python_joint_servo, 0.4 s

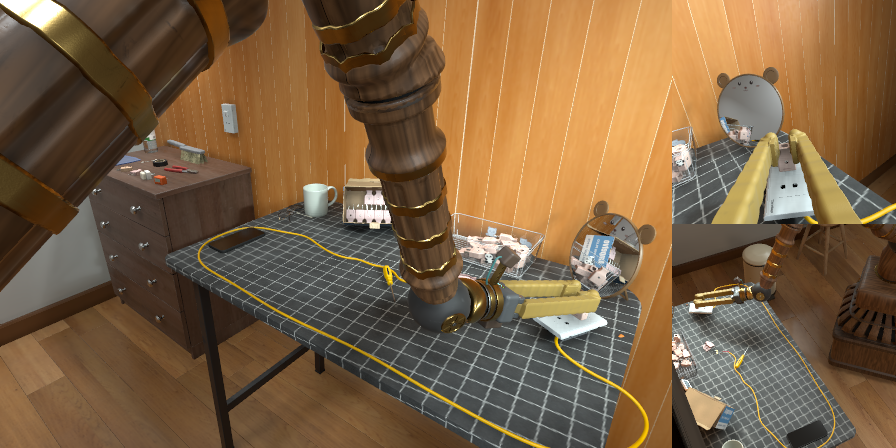R joints -44 48 107 -146 56 -14, 912 663 84, 94 27 -21, 28 -96 1, 15. Camera 411 52 520, 8 91 -40, 100 -9 -2
arm.servo_j([-0.771, 0.835, 1.871, -2.556, 0.980, -0.246])
arm.gripper.move(0.015)

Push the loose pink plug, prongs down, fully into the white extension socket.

arm.servo_j([-0.771, 0.836, 1.870, -2.556, 0.980, -0.246])
arm.gripper.move(0.038)
